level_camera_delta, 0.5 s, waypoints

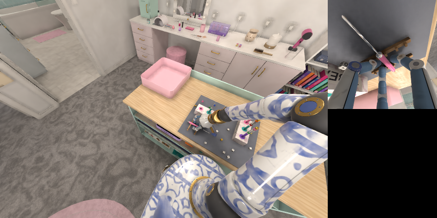R 224 689 340, -34 91 24, -93 -35 2, 21, tips 0 -12 145, 25 14 146, -14 8 147. Base. Camera 716, 0 83 56, 100 0 0

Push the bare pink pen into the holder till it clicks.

R498503499500500500489t500504503i494497501m507496500 B500500500
